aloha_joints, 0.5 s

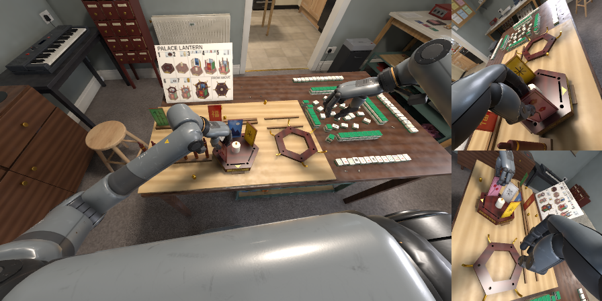R joints -13 76 27 109 107 -80 -45, 452 -443 267, 1 0 -100, 57 82 1, 11, tips 17 33 123, 25 60 125, 6 60 124, -13 40 67. L joints 30 33 -48 122 45 -70 4, 457 -45 149, 1 -5 -100, -40 91 -5, 10, tips 17 -34 123, 25 -60 124, 6 -60 124, -13 -40 65. Torso joints 645. Base. Head -8 58. Camera 119 -10 645, 53 -8 -84, -14 -99 0
[0.519, 0.572, -0.838, 2.133, 0.785, -1.218, 0.069, 0.10, 0.017, -0.034, 0.123, 0.025, -0.060, 0.124, 0.006, -0.060, 0.124, -0.013, -0.040, 0.065, -0.224, 1.320, 0.470, 1.902, 1.875, -1.405, -0.780, 0.11, 0.017, 0.033, 0.123, 0.025, 0.060, 0.125, 0.006, 0.060, 0.124, -0.013, 0.040, 0.067, 0.645, 0.000, 0.000, 0.000, -0.145, 1.006]

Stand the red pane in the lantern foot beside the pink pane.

[0.548, 0.573, -0.812, 2.159, 0.814, -1.260, 0.091, 0.11, 0.017, -0.034, 0.123, 0.024, -0.061, 0.124, 0.006, -0.060, 0.125, -0.013, -0.040, 0.067, -0.224, 1.320, 0.470, 1.902, 1.875, -1.405, -0.780, 0.11, 0.017, 0.033, 0.123, 0.024, 0.060, 0.125, 0.006, 0.060, 0.124, -0.013, 0.040, 0.067, 0.645, 0.000, 0.000, 0.000, -0.145, 1.006]
